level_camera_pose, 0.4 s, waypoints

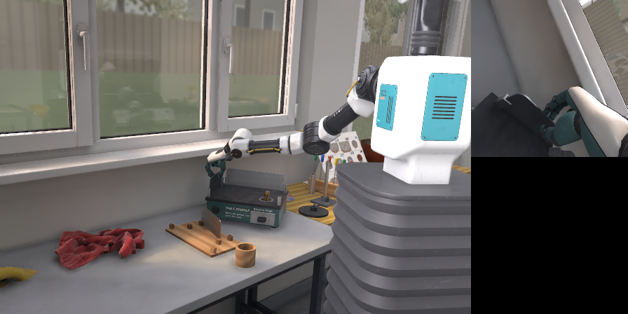R -64 470 1712, 0 93 36, -95 -11 29, 14, tips 15 32 125, 24 62 126, 6 61 125, -10 40 65, -21 39 59. Base. Camera 1394, 1 22 98, 100 -4 0
R484618678500593536405489529014t500500500i500500500m500500500r500500500l500500500 B500500500

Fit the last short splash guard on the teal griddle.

R484613678500593536405489529015t500499500i500501500m500501500r500501501l500500501
